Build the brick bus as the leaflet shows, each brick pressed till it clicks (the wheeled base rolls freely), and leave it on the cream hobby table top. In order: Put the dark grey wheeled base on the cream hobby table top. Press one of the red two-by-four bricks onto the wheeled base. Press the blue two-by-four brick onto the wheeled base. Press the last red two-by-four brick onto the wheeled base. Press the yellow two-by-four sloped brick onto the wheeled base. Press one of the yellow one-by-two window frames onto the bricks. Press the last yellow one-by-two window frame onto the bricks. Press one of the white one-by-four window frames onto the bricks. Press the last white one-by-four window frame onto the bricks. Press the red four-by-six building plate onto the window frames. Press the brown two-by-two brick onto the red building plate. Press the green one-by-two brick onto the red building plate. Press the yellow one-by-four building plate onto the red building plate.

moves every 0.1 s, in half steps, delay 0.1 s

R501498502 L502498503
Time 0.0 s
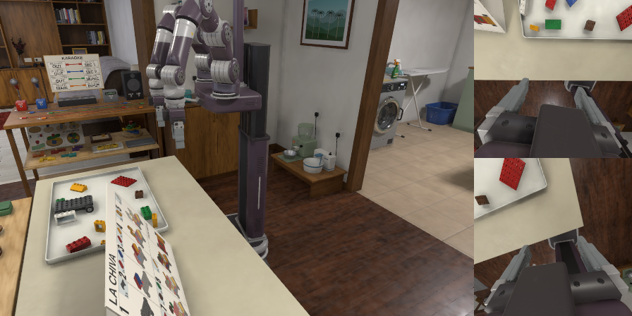C524 R412606591500600500469500595094e431491625 L449597504500600501470499595094e467484540

B500501503
B499503511
L501498502 B497505521
B495508532
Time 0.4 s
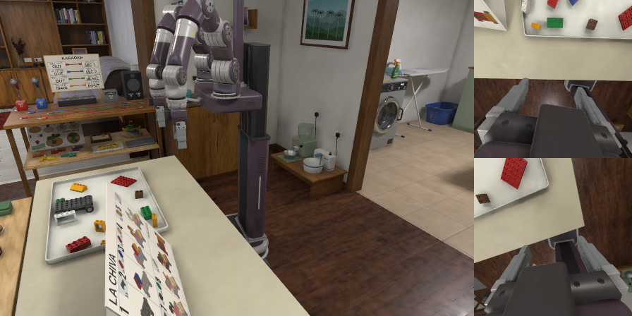C524 R414606588500600500466500594094e432491622 L453597502501600501467499594094e470484539

R504498502 B493510543
B492513553
B491515561
B490517568
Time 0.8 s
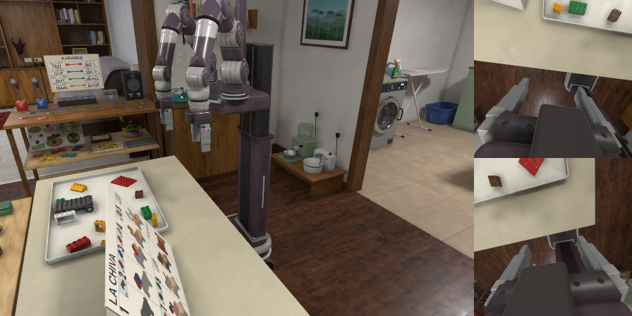C524 R426606574500600500453500588094e439491610 L477597494500600501454499589094e489484534

B489518575
B488519579
B487519582
B487520583
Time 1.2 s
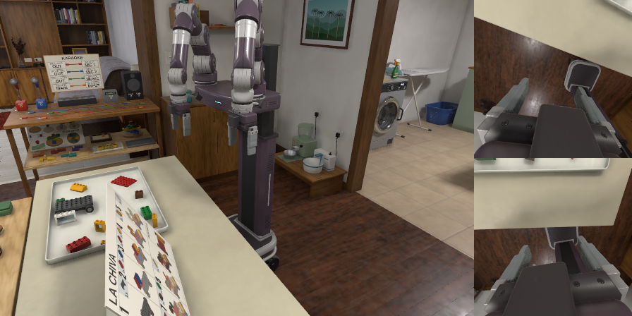C524 R448606556500600500435500576094e452491594 L515597489500600501435499576094e518484531

B487520584
B487519582
B487518579
B489518573
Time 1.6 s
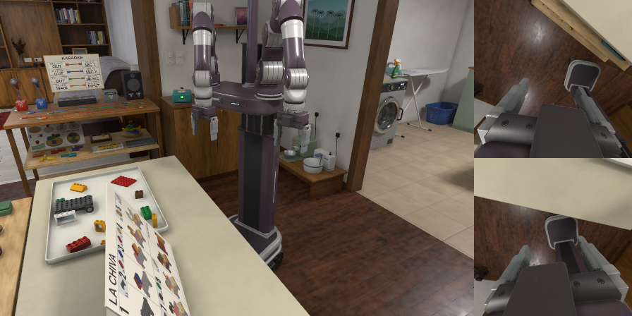C524 R475606543500600500419500558094e470491581 L556597494500600501419499559094e549483535

B490517567
B491514560
B492512552
B494510541
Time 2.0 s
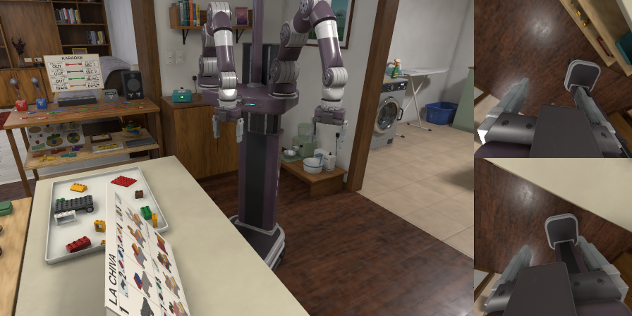C524 R497606537500600500410500543094e485491574 L585597504499600501410499544094e571483543

B496508531
B497505520
B499502510
B501500507
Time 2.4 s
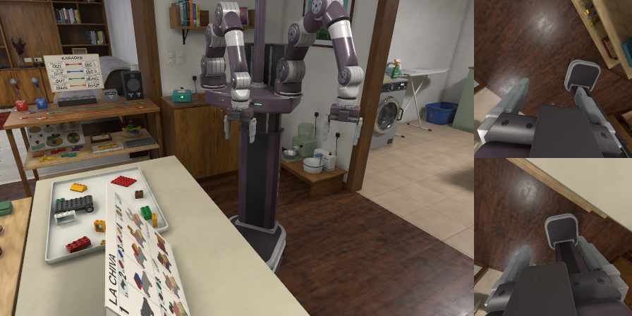C524 R505606536500600500407500537094e491491573 L596597509499600501407499538094e578483546

B504498513
B507495524
B510493535
B512492546
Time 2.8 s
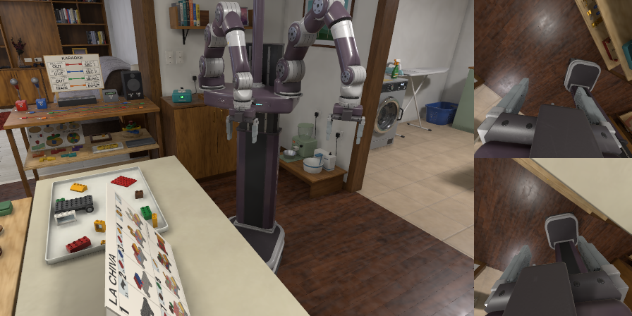C524 R507606534500600500405500532094e491491570 L599597511499600501406499533094e580484548

B515491555
B518490563
B520489570
B521488576
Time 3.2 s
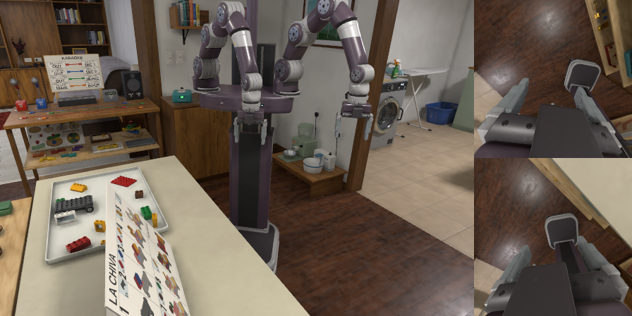C524 R517606528500600500401500514094e495491559 L612597523499600501401499515094e587484555

B522487580
B523487583
B523487584
B523487583
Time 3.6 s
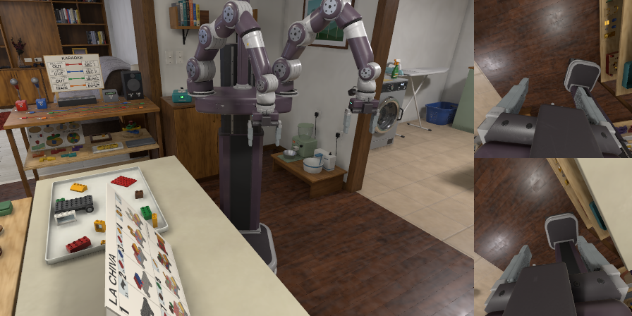C524 R529606523500600500400500493094e500491551 L623597537499600501400499494094e591484562

B523487581
B522487577
B520488572
B518490565
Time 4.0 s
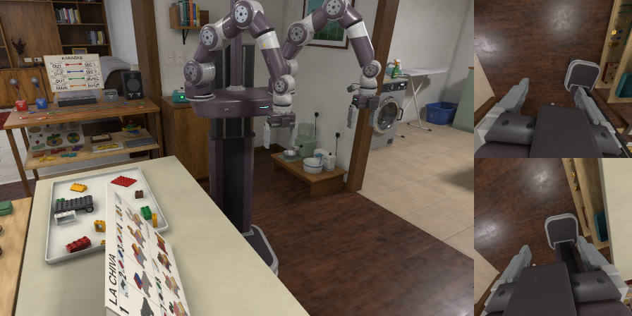C524 R544606520500600500404500471094e509491541 L632597556499600500404499472094e595484573

B516491558
B513492549
B510493539
B508495528
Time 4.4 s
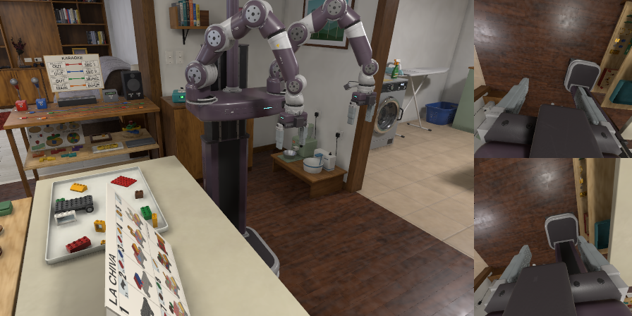C524 R555606521500600500411500455094e518491535 L635597571499600500410499456094e596484583

B505497517
hold
hold
hold
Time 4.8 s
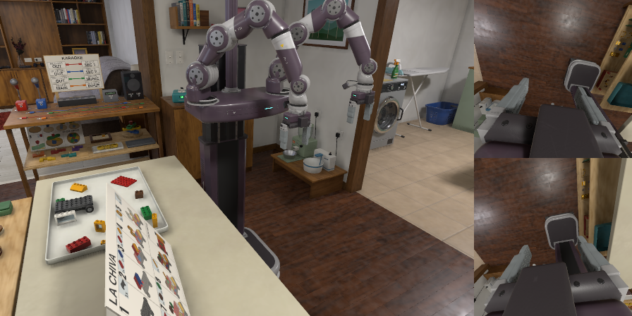C524 R557606521500600500412500452094e520491534 L636597573499600500412499453094e596484585

R496500501 L496500501
R497512499e500514500 L497510499e502514499
R497530499e500532500 L497528499e500532500
R498544501e501546502 L498542501e501546502
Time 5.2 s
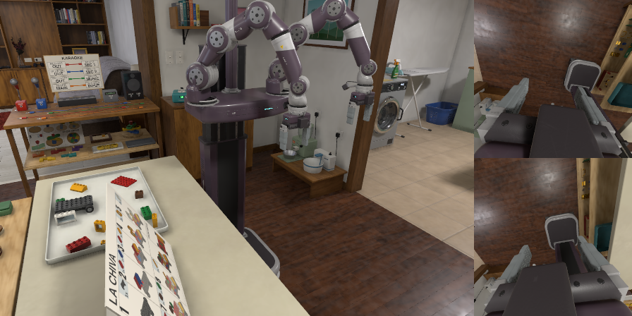C524 R556609521500600500412500452094e520494534 L635600573499600500412499453094e596487584

R498548501e503548501 L498548501e503550501
R498546501e502546499 L497546502e503546501
R496536501e498540501 L496536501e498540501
R496518501e497524502 L497518499e496524501
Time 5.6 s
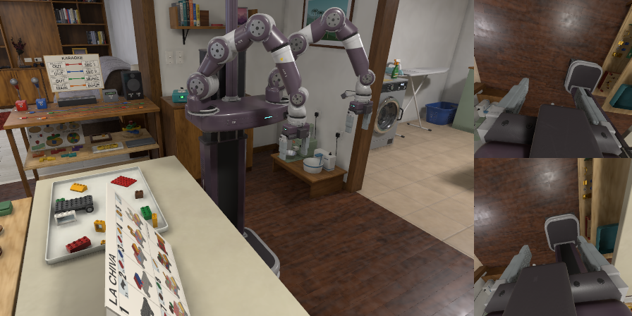C524 R557619521500600500412500452094e520504534 L636610573499600500412499453094e596496584

hold
hold
hold
hold
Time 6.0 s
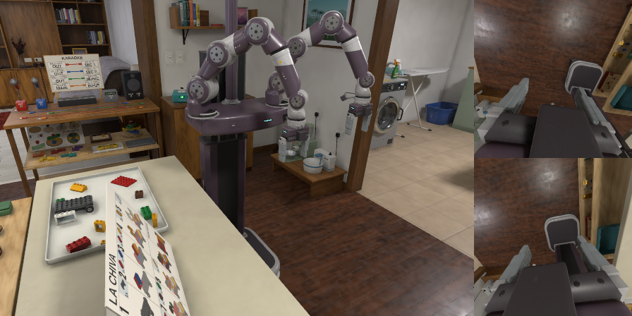C524 R556619521500600500412500452094e520504534 L635611573499600500412499453094e596497584

R479502495500502500488
R455502487500506500500
R424504476500510500500
R402504469500514500500
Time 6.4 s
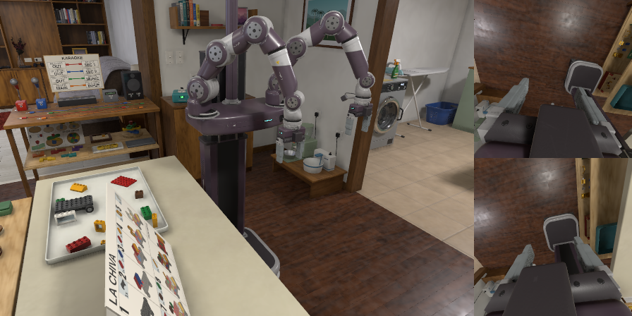C524 R548620518500600500410500456082e516503531 L636611573499600500412499453094e596497584

R382506464500518500500
R370506460500522500500
R366508458498524501500
R365508456498526501500
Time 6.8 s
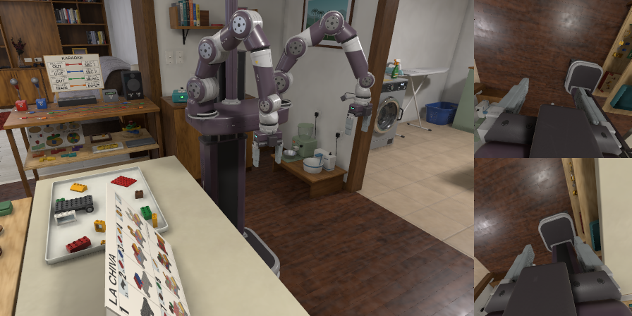C524 R527621511501600501406501467082e508499526 L635611573499600500412499453094e596497584

R363508457499528503500
R363508457499532503500
R362508460499532503500
R362508460499534503500
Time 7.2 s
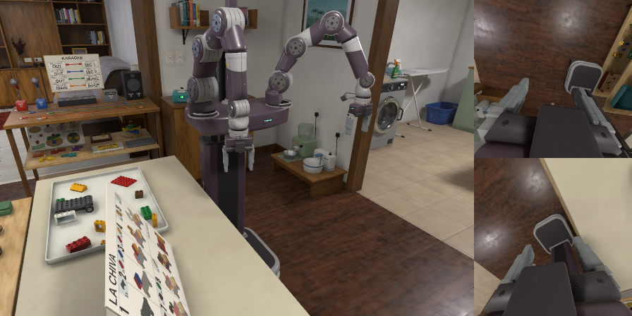C524 R496624501501600501400501490082e488498513 L636611573499600500412499453094e596497584

R362510463498534501500
R360510467498534501500e394510475 Le502500499
R361508468500534500500e392512486
R359506469500536500500
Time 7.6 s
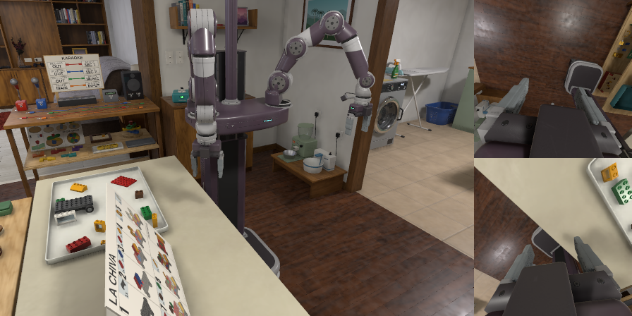C524 R468626494501600501401501516082e467500506 L635611573499600500412499453094e596497584

R356508476499536503500
R356512483499538503500
R356512486499538503500
R355510489499536503500
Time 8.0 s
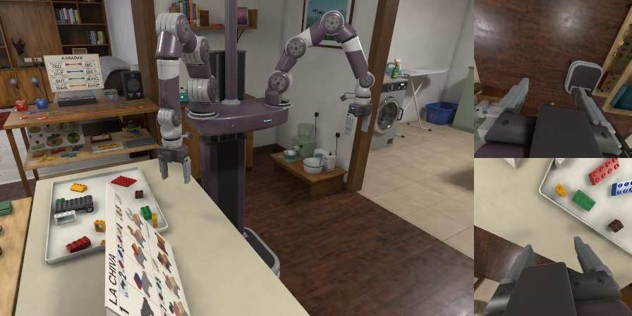C524 R440628489502600500409502541082e445504506 L635611573499600500412499453094e596497584

R355512496501536504500
R357512502501536504500
R356512508501534504500
R356514512499534503500
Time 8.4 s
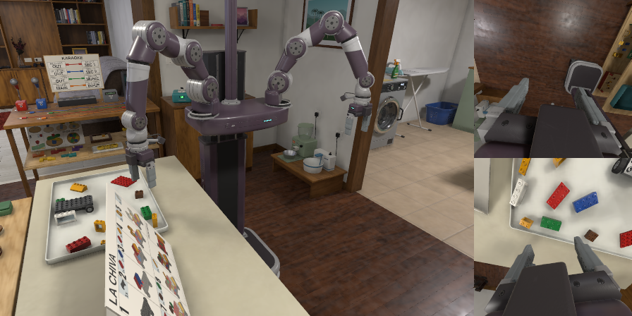C524 R411631489501600500422501562082e427510509 L635611573499600500412499453094e596497584

R358514518499532503500
R360514522501532504500
R360514524502530503500
R360514524501528502500
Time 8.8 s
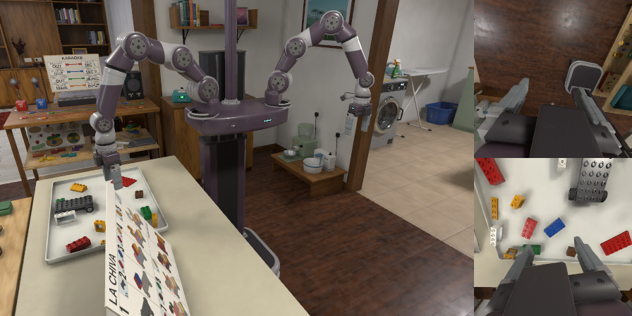C524 R382634493501600500438501578082e412519515 L635611573499600500412499453094e596497584

R360514524499526503500
R364516524501522504500
R377520525501518504500
R398524520499516503500 L501500502
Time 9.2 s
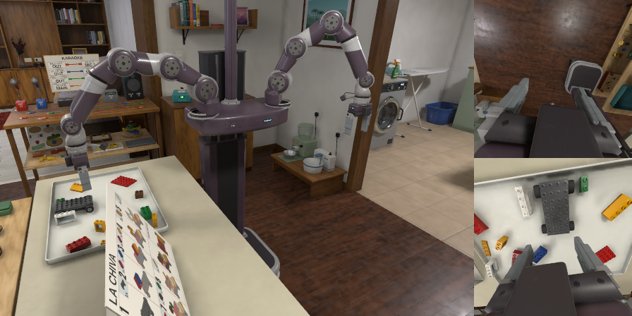C524 R355637498501600500451500587082e399533520 L635611573499600500412499453094e596497584

R431528512499512503500
R461528507
R485518503499502503500
hold
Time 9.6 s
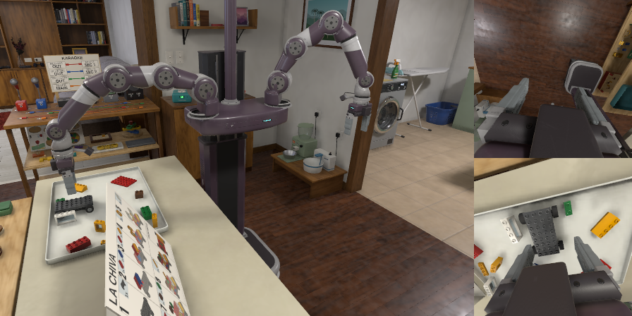C524 R345643499501600500456500590082e395544522 L635611573499600500412499453094e596497584

R500498500
hold
hold
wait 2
R503496498
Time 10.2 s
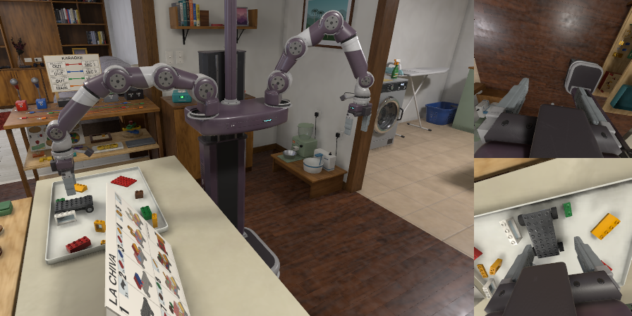C524 R345643499500600500456500590082e395544522 L635611573499600500412499453094e596497584

hold
hold
hold
R506504487500500500490
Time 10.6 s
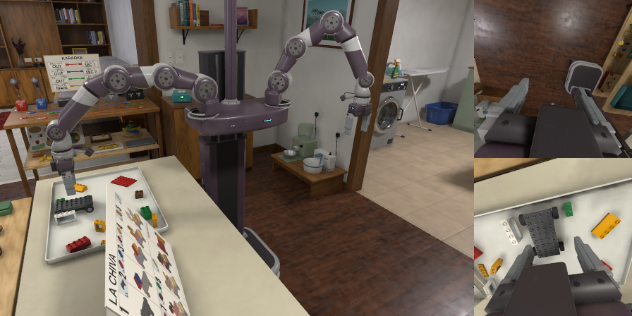C524 R345643499500600500456500590082e395544522 L635611573499600500412499453094e596497584

R511512473
R512526471
R509540477501498502500
R506552487
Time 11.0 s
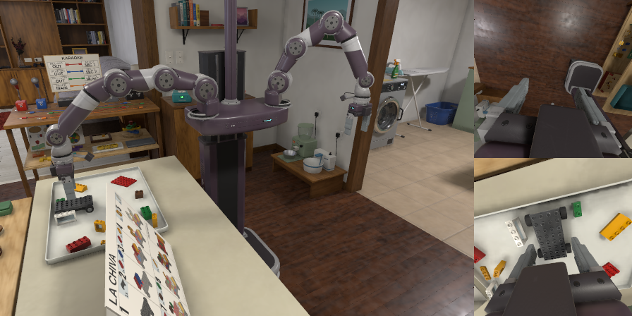C524 R347648494500600500456500590072e396549518 L635611573499600500412499453094e596497584

R504554495
R501546502
R499532503
R501518502
